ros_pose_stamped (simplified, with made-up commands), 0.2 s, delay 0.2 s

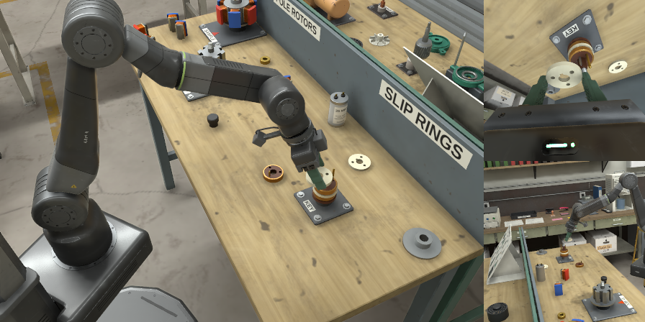R 374 -505 153, 16 -37 -92, 91 42 -1, 59. Camera -311 -716 903, 60 37 -71, 48 -88 -4
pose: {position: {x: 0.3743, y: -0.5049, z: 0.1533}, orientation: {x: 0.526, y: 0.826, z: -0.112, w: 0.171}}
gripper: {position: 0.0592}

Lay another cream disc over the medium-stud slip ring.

pose: {position: {x: 0.4197, y: -0.5099, z: 0.1531}, orientation: {x: 0.454, y: 0.868, z: -0.094, w: 0.181}}
gripper: {position: 0.0532}
